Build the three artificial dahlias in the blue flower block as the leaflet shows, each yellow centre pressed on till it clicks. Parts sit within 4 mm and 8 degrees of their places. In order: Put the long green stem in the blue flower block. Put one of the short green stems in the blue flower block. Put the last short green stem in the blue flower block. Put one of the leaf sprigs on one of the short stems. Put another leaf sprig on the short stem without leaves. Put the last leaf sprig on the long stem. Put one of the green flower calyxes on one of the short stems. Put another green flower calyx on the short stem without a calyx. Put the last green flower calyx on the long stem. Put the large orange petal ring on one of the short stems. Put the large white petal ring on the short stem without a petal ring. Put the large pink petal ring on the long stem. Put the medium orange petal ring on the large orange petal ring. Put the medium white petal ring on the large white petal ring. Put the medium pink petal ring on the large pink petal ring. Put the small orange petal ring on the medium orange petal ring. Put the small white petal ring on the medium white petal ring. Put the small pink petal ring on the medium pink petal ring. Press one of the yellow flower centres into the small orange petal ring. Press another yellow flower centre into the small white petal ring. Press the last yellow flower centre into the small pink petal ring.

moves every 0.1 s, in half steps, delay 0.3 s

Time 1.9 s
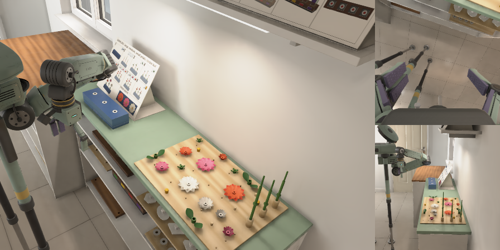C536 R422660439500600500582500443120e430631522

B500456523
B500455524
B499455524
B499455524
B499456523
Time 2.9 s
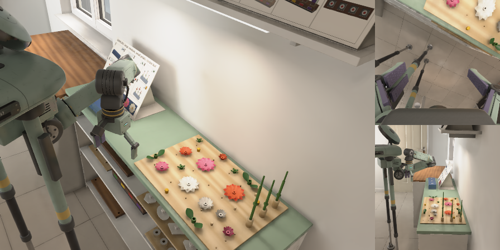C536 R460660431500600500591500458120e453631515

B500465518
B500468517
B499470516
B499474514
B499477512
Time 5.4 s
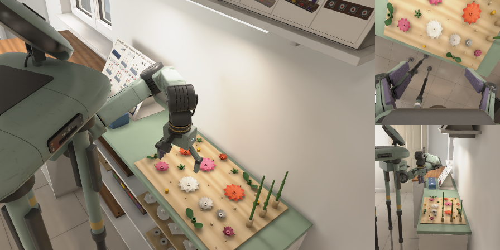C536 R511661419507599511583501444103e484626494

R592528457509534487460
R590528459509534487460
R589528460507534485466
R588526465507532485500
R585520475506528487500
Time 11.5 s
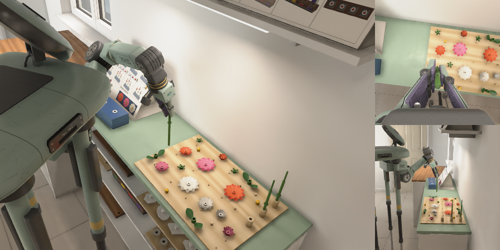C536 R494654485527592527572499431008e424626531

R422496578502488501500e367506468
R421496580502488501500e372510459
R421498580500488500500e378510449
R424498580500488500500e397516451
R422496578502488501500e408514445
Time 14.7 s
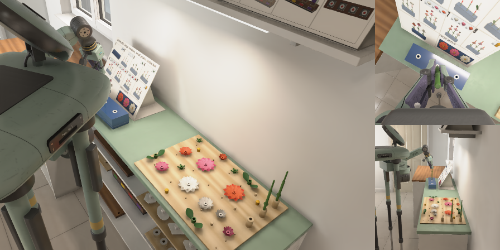C536 R412661567514592536593500464008e339647498

R500510500
R500510500
R500510500
R500512500
R500512500
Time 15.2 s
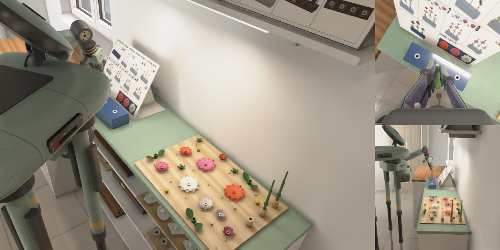C536 R412664567514592536593500464008e339649497

R500512500
R500512500
R500510500
R500510500
R500510500
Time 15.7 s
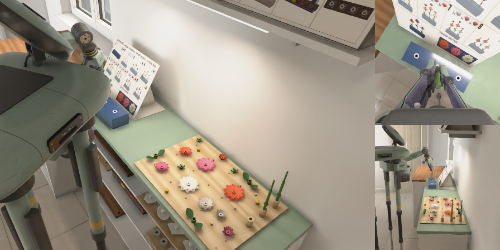C536 R412667567514592536593500464008e338651497

R500512500
R500512500
R500512500
R498510499
R498512499
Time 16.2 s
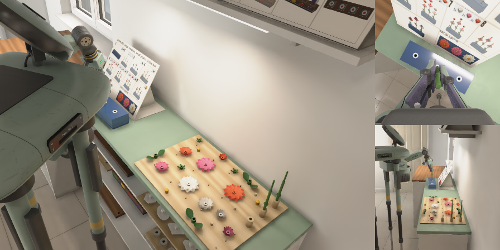C536 R412670567514592536593500464008e338652497

R500512500
R500508500
R500502500
hold
hold
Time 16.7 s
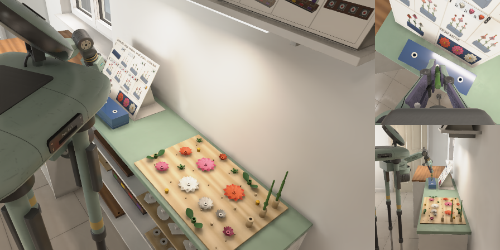C536 R412673567514592536593500464008e337654496

R500502500500500500520
hold
hold
hold
hold
hold
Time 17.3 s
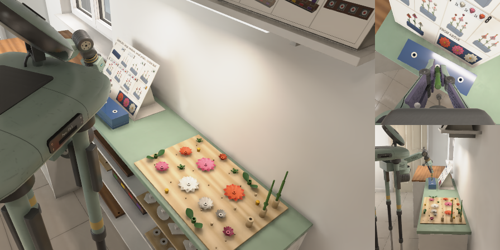C536 R412673567514592536593500464016e337654496

hold
hold
hold
R493500484
R490500462
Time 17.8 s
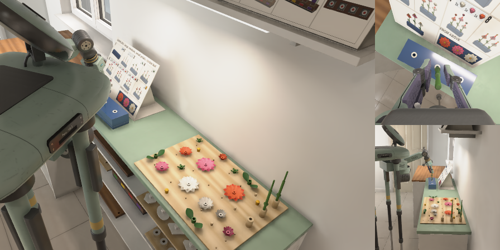C536 R412673567514592536593500464028e337654496

R502500439500502500500
R521500420
R547500417499506502500
R572502419497510500500
R584502427497512500500
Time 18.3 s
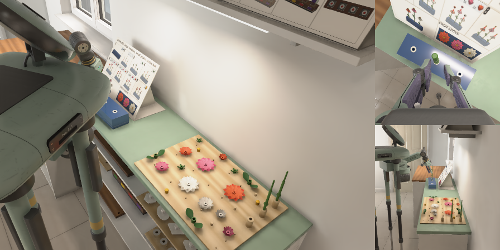C536 R412673557514592536593500464028e334655490

R587502429498512499500
R589500429498512499500
R592500429498512499500
R590498432498512499500
R588498433498512499500
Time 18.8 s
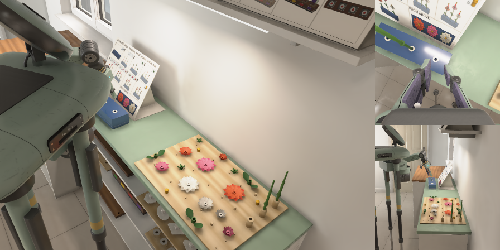C536 R432673536517592534590500456028e340647498

R590498432498512499500
R592500429500512500500
R589502429500512500500e595450558
R585504428498512499500e614484573
R584506427497512497500e628500575
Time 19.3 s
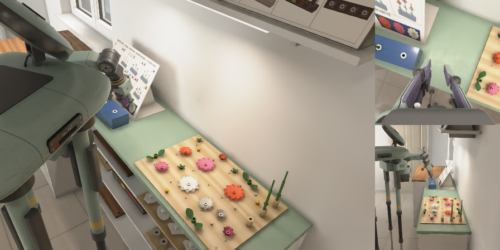C536 R456673518520592532585500447028e358631513

R585510425498512499500e642500568
R582510425500510500500e646500554
R579512423498510499500e645496534
R579512423498512499500e646500520
R579512420498512499500e645498506
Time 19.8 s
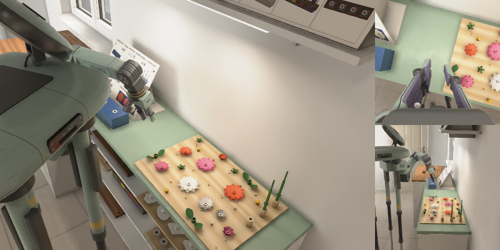C536 R479675498523593530579501438028e394628530

R580512419498512499500e639492488
R579512420500510500500e639506485
R578512422500510500500e630508474
R580514421498512499500e615498461
R579512423500512497500e610508457
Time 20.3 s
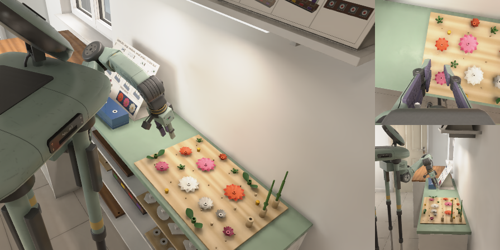C536 R500678477526593527572500431028e432627530

R578510422500512497500e611526456
R578512422498510499500e599520448
R578512424498510499500e585506441
R576512423500512497500e576504439
R579512423500512497500e573506433
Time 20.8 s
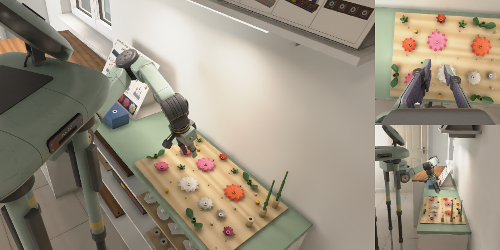C536 R521682455528593525565501424028e464630518

R580514421498512499500e570512431
R579512423498512499500
R582512423498512499500
R581512427498510499500
R585512428500512497500
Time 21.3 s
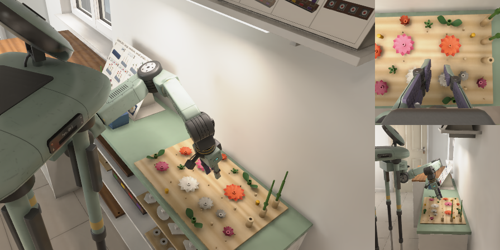C536 R542685434530593522557501418028e484632498

R586512434500512497500
R581510448
R574508466
R557504488
R537502506
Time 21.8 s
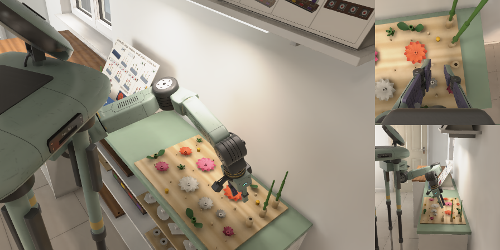C536 R564689414531593519550501413028e496637477

hold
R506498505498502499500
hold
hold
R509500508
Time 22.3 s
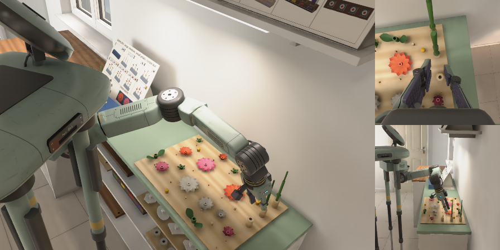C536 R574690412532593519549501413028e499639471

R521500515
R531500522
R536500523
R531500519
R522500514
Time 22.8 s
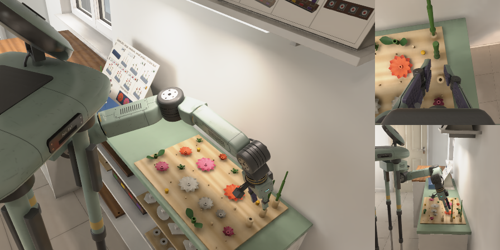C536 R577690414532593518549500413028e498639471

R512500508
hold
hold
R500500500501500498472
hold
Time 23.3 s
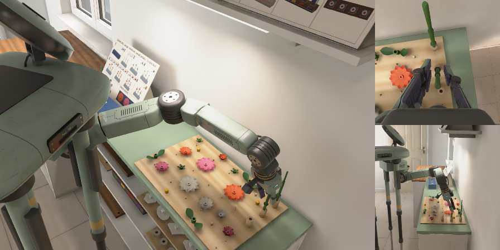C536 R584689418532593518549500413028e499640470

hold
hold
hold
hold
hold
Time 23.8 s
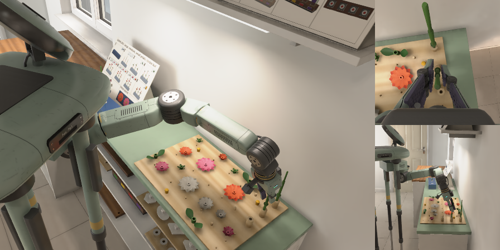C536 R584690418533593519549500413008e499640470

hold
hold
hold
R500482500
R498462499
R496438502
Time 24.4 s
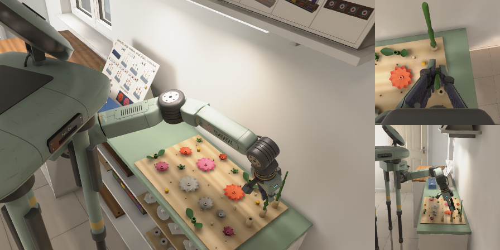C536 R584690418533593519549500413008e499640470

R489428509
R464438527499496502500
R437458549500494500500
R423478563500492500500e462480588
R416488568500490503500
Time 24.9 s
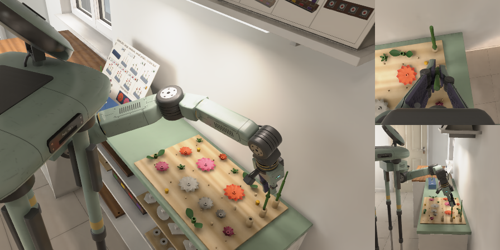C536 R583678419533593518549500413008e498635469

R413494568500488503500
R409496570500488503500
R410498568500488503500
R413498568500488503500
R414498566500488503500
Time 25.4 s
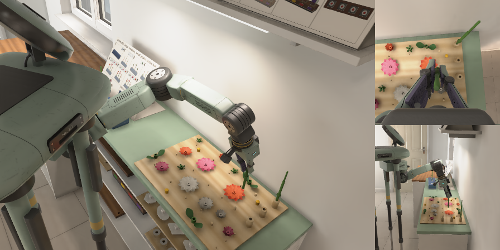C536 R560671436532592521556499417008e483627495

R413498568500488503500
R411498571500490503500
R411498571500490503500e421506564
R410498568499488502500e421512559
R413498568500488503500
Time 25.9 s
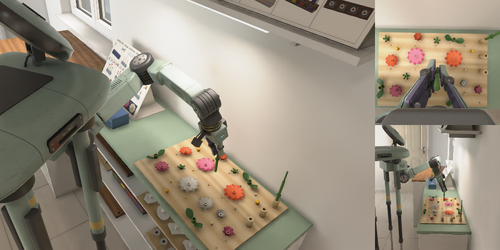C536 R537670454530592524564500423008e464625514

R414498566500488503500
R413500568500488503500
R412498569502488501500
R413498568502490501500
R413498568499490502500e384516525
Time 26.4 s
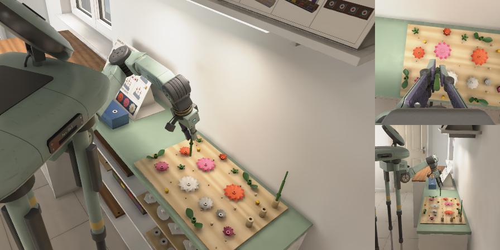C536 R516669470527593526570500429008e446627526

R412498569499488502500e372510514
R412498569500488503500e370514507
R414498566500490503500e367510492
R413498568502488501500e362514482
R412498569500488500500e357514467
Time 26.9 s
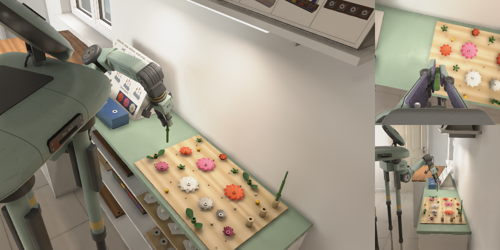C536 R490669491524592529578499437008e409633535

R413498568499490502500e360510451
R412498569499490502500e365510437
R413498568502488501500e377510429
R413498568502488501500e391518428
R414498566500490500500e402518421
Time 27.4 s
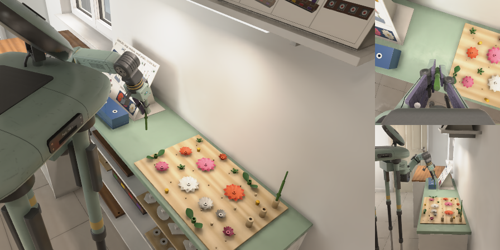C536 R466668509521593531583500445008e371636524

R413498568500490500500e415524424
R412498567502488501500e429520426
R412498567502488501500e437516425
R414496566502488501500e451522440
R413496568502488501500e462532455
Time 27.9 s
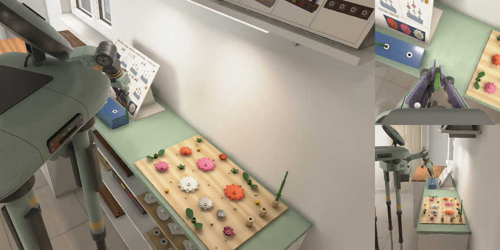C536 R443668527518593533588499453008e345643504

R416498568502490501500e472534465
R415498569502490501500e479526469
R418498572502488501500
R422498576502488501500
R430500585502488501500
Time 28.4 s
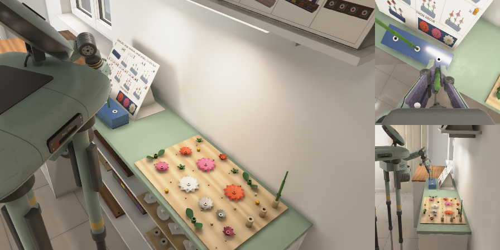C536 R419667545515593535592500462008e335650491

R442500593502488501500
R458502598502488501500
R468504602502490501500
R479514592502494501500
R485522576
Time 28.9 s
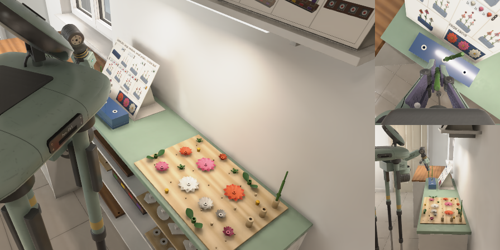C536 R400667567511593536596500472008e336653493

R494526547
R502522520
R503514505
hold
R503500500
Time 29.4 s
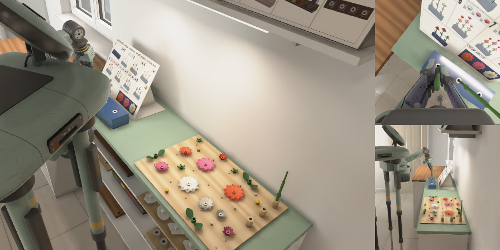C536 R395671586509593536597500475008e339653499

hold
hold
hold
hold
R501502496
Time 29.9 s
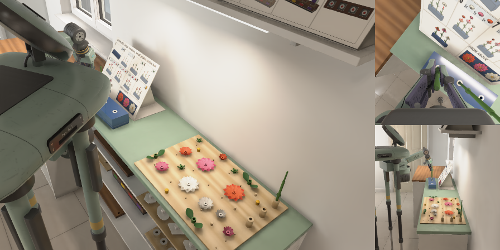C536 R396673586509593537597500475008e339654500

R501506496
R501508498
R500510500
R500512500
R500512500
R500510500
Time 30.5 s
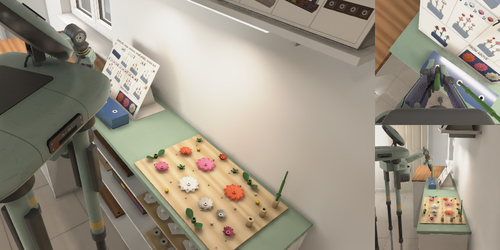C536 R396674586509593537597500475008e339655499

R500510500
R500510500
R500510500
R500510500
R500510500
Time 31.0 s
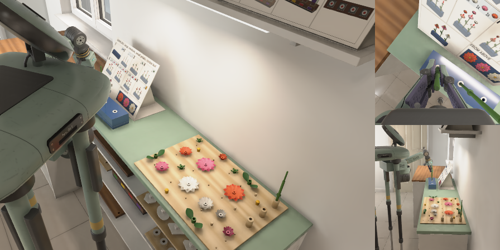C536 R396677586509593537597500475008e339657499

R500512500
R500510500
R500510500
R500510500
R500512500
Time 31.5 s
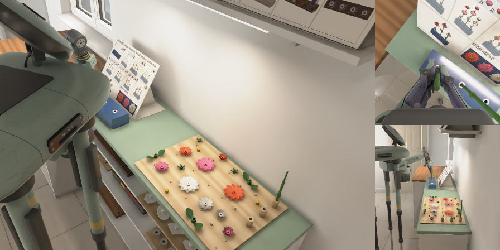C536 R396680586509593537597500475008e338658499

R500510500
R500510500
R501510498
R500512500
R500510500
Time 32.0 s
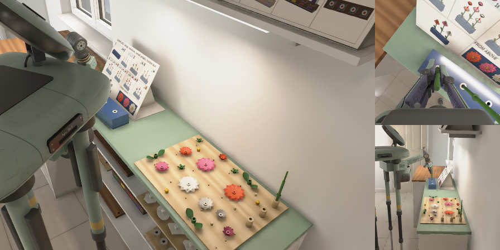C536 R396683586509593537597500475008e338660498

R500510500
R500510500
R498510499
R498510499
R500510500
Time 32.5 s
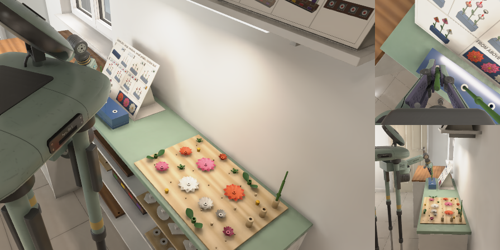C536 R396686586509593537597500475008e338661498

R500510500
hold
R500500500
hold
hold
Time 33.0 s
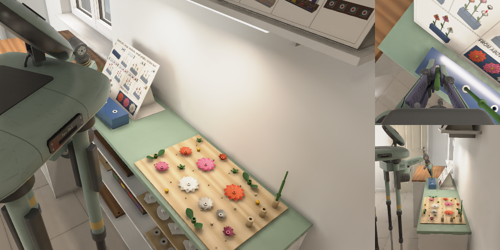C536 R396688586509593537597500475008e337663497

hold
hold
hold
R500500500500500500520
hold
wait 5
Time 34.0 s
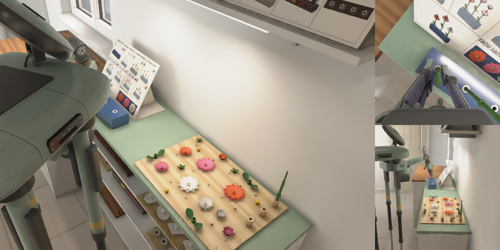C536 R396688586509593537597500475024e337663497

hold
R494500482
R491500458
R500496429
R515494408500502500500
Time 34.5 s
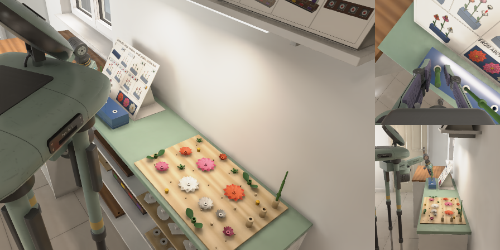C536 R396688586509593537597500475028e336663496

R536492402500506500500
R555492405497510500500
R573492418497512500500
R588492428497512500500
R594492433498512499500
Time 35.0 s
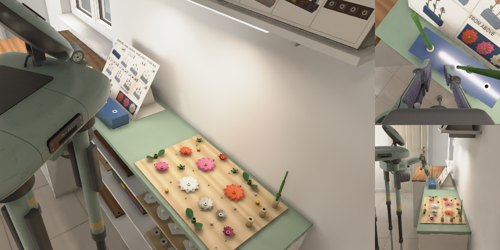C536 R400687564510592537596501473028e331663485

R596492437498510499500
R597492438498510499500
R597492438498512499500e543466563
R597492438498512499500e552464568
R597492438498512499500
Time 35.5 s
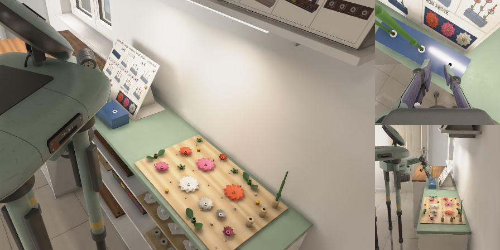C536 R424684545513592536593501464028e336656495

R596492440498510499500
R599492437498512499500
R594494436500512500500
R596496434500512500500
R594498433498510499500
